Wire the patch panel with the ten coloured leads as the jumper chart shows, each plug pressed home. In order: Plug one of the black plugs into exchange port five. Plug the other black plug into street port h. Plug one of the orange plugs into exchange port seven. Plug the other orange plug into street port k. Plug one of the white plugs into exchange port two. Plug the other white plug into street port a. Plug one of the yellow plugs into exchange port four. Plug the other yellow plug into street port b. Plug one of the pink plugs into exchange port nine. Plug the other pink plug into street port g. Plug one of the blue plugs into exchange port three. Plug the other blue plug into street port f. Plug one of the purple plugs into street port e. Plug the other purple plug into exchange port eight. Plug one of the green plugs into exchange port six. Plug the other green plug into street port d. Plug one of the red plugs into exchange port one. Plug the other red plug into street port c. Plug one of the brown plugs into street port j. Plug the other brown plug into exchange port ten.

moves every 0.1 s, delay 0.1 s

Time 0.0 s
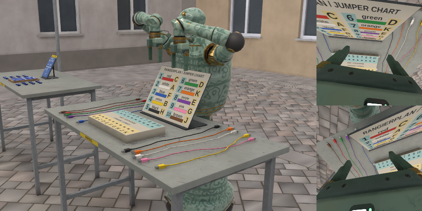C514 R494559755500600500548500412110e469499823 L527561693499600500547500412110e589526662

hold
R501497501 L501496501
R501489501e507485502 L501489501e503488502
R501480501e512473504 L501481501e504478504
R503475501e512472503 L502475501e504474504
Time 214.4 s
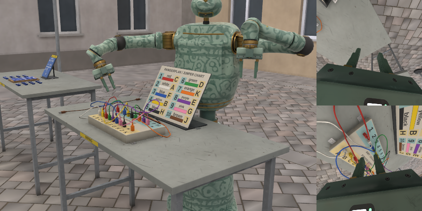C514 R439593717542589482589464529027e439534797 L599563635494598483597501476050e669531662

R529501561519510493500
R528500560519510493500
R528501561520511494500
R527502562520511495500
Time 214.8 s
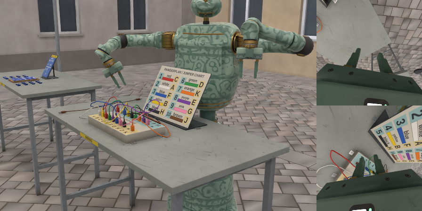C514 R452593747549587501587451498027e443533815 L599563635494598483597501476050e669531662

R526502561520511495500
R521506562521511496500
R516510562521510496500
R510514562521510497500e519502527
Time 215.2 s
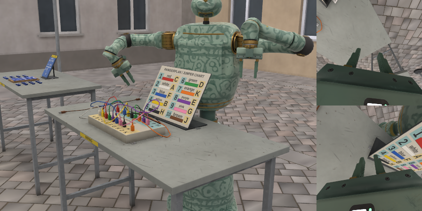C514 R461596774555581518582451469027e451533831 L600563635494598483597501476050e669531662

R506517563521510498500e518502526
R503518562521509499500e517499522
R502518562521508499500e514499517
R501518563521508500500
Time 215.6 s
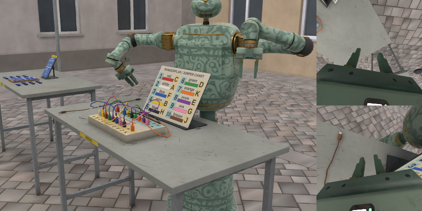C514 R463602798560574532575462446027e459533841 L599563635494598483597502476050e669531662

R501520563522508501500
R501523559523508502500
R501528553522508503500e497504498
R501539538519506502500e483508482
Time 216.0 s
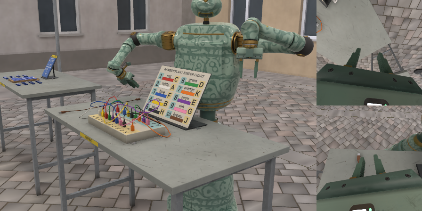C514 R463612824564562546568484428027e461533843 L600563635494598483597501476050e669531662

R500547522515504502500e470511465
R500533509508502502500e478510473
R500513502e491504490
R501502501500500501500
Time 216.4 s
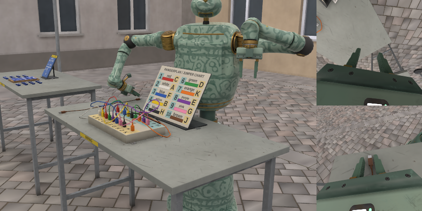C514 R463627833565554553564499423027e452536833 L599563635495598483597501476050e669531662

hold
hold
hold
R501503501
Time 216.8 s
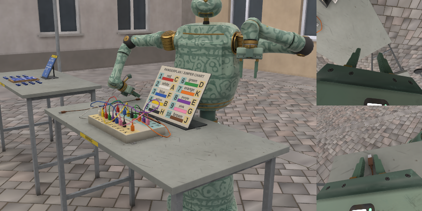C514 R463627833565554553564500423027e452536833 L599563635494598483597501476050e669531662

R502508503500501500500
R502513502
R500515500500501500500
R500510500
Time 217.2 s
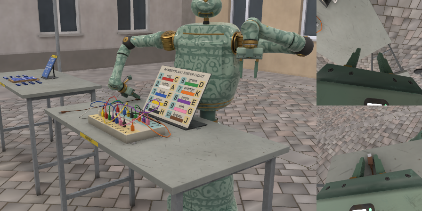C514 R464633834566554553563500422027e450539829 L599563635494598483597501476050e669531662

R501504500500500500473
R501504500499500501500
hold
hold
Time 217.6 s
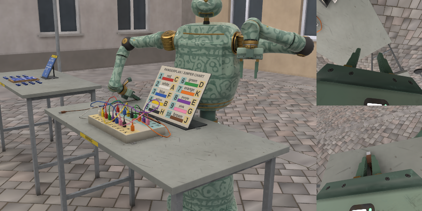C514 R464633834566553553563500422014e450539828 L600563635494598483597502476050e669531662

R500500499
R500480493498500503500
R499456486496500505500
R500445480495500507500
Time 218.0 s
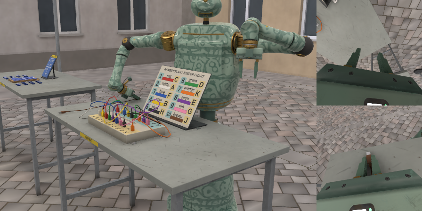C514 R463624830563558551563500422014e455533837 L599563635495598483597501476050e669531662

R500447477494500509500
R497455467493501510500
R496464458492501510500
R497473449492500510500
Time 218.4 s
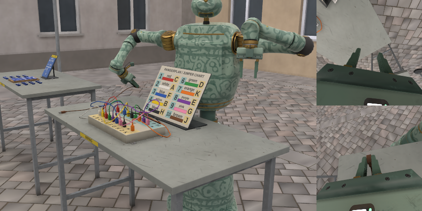C514 R463606818554571544562501422014e463526845 L600563635494598483597501476050e669531662

R498481444493500510500
R497485441492500510500
R497487440492501510500
R497488439492501510500
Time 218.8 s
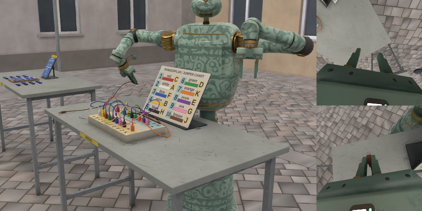C514 R461597790541585534562502422014e456528838 L599563635495598483597501476050e669531662

R496489440492500510500
R496491440492500510500
R496493439491501510500
R496495438491501510500e480510457
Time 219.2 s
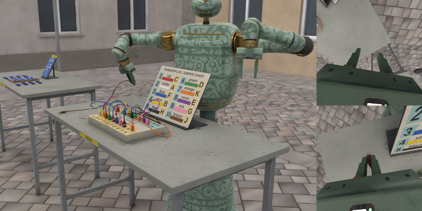C514 R460594767529592525562502421014e446535822 L599563635495598483597501476050e669531662

R495496438492500511500e482508453
R495497438492500511500e485506452
R496498438491501511500e489507453
R495498438491501511500
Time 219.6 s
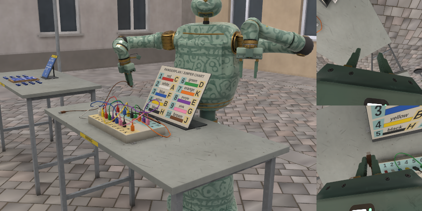C514 R458593736512598512561502421014e440538800 L599563635495598483597501476050e669532662

R495498438491500510500
R496497438491500510500
R496497438491500511500
R495497438491500511500
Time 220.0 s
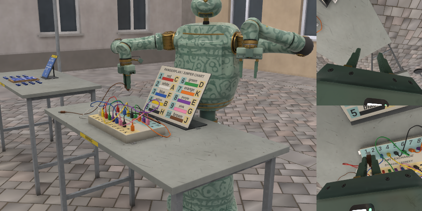C514 R456592712500600502560502420014e440540778 L599563635495598483597501476050e669531662

R495497438491501511500
R495496437491501511500
R496496437491500511500
R496497438491500511500
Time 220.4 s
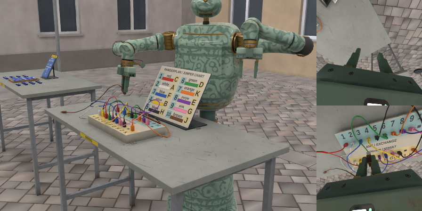C514 R455591684484598490560502420014e446542757 L599563635495598483597501476050e669531662

R497499439491500511500
R500506440490500512500
R505516445490500512500
R512528455490500512500
